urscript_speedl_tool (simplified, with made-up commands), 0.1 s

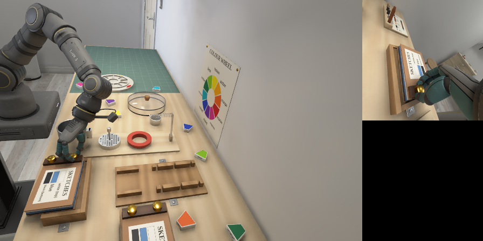R -260 472 477, 1 100 -1, -60 0 -80, 14, tips 8 27 104, 20 52 105, 5 56 105. Base. Camera 1350, 7 54 84, 99 -13 0

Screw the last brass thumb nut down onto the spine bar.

speedl(in_tool([-0.007, 0.001, 0.008, 0.02, -0.03, 1.43]), a=5)
rq_move(253)
set_thumb([-0.017, -0.055, 0.026])
set_index([0.001, 0.015, 0.003])
set_middle([0.003, 0.024, 0.008])
set_base([0.000, 0.000, 0.00])
